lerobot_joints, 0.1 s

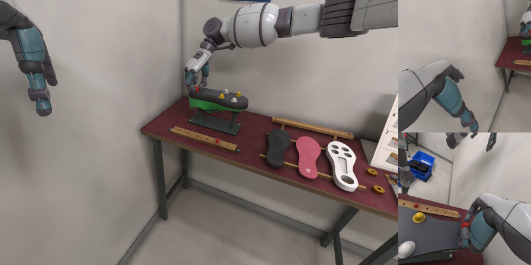R joints 88 36 -90 60 123 -73 -88, 779 -212 158, 1 0 -100, -21 98 0, 7, tips 24 39 134, 27 78 135, 9 54 93. L joints 34 31 -3 136 32 -115 26, 537 269 336, 0 0 -100, -100 0 0, 119, tips 21 13 152, 30 -130 154, 6 -130 154. Torso joints 553. Base. Camera 86 195 497, 69 -43 -58, -50 -86 4
{"right_j1.pos": 87.5, "right_j2.pos": 36.1, "right_j3.pos": -90.1, "right_j4.pos": 59.6, "right_j5.pos": 122.8, "right_j6.pos": -72.9, "right_j7.pos": -87.8, "right_grip.pos": 6, "right_thumb_x.pos": 24.0, "right_thumb_y.pos": 38.9, "right_thumb_z.pos": 133.5, "right_index_x.pos": 26.5, "right_index_y.pos": 77.6, "right_index_z.pos": 135.2, "right_middle_x.pos": 8.9, "right_middle_y.pos": 54.1, "right_middle_z.pos": 92.9, "left_j1.pos": 33.9, "left_j2.pos": 30.5, "left_j3.pos": -2.8, "left_j4.pos": 136.1, "left_j5.pos": 32.1, "left_j6.pos": -115.2, "left_j7.pos": 25.8, "left_grip.pos": 100, "left_thumb_x.pos": 21.4, "left_thumb_y.pos": 13.5, "left_thumb_z.pos": 151.9, "left_index_x.pos": 29.9, "left_index_y.pos": -129.6, "left_index_z.pos": 153.6, "left_middle_x.pos": 5.8, "left_middle_y.pos": -130.1, "left_middle_z.pos": 154.5, "t1.pos": 553.2, "forward.pos": 0.0, "left.pos": 0.0, "turn_left.pos": 0.0}

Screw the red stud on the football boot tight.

{"right_j1.pos": 89.0, "right_j2.pos": 25.9, "right_j3.pos": -92.3, "right_j4.pos": 45.0, "right_j5.pos": 121.3, "right_j6.pos": -93.3, "right_j7.pos": -115.6, "right_grip.pos": 5, "right_thumb_x.pos": 23.9, "right_thumb_y.pos": 39.1, "right_thumb_z.pos": 133.5, "right_index_x.pos": 25.7, "right_index_y.pos": 77.4, "right_index_z.pos": 135.1, "right_middle_x.pos": 9.0, "right_middle_y.pos": 54.2, "right_middle_z.pos": 93.0, "left_j1.pos": 33.7, "left_j2.pos": 30.5, "left_j3.pos": -2.6, "left_j4.pos": 136.1, "left_j5.pos": 32.2, "left_j6.pos": -115.1, "left_j7.pos": 25.8, "left_grip.pos": 100, "left_thumb_x.pos": 21.3, "left_thumb_y.pos": 13.5, "left_thumb_z.pos": 151.9, "left_index_x.pos": 30.0, "left_index_y.pos": -129.6, "left_index_z.pos": 153.6, "left_middle_x.pos": 5.8, "left_middle_y.pos": -130.1, "left_middle_z.pos": 154.5, "t1.pos": 553.7, "forward.pos": -0.1, "left.pos": 0.0, "turn_left.pos": 0.0}
